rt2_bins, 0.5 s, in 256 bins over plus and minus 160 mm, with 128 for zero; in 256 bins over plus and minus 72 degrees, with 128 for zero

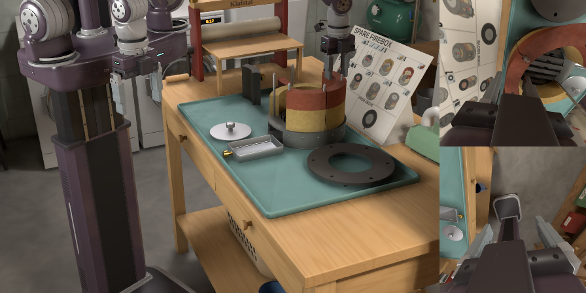R 327 -124 304, 0 0 -100, 0 -100 0, 94. L 382 588 193, 1 0 -100, -39 -92 0, 46. Base. Camera 1361 -828 792, -66 61 -45, 69 72 -4

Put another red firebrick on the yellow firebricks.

0 128 128 128 128 128 128 0 70 153 170 128 128 128 131 128 128 128
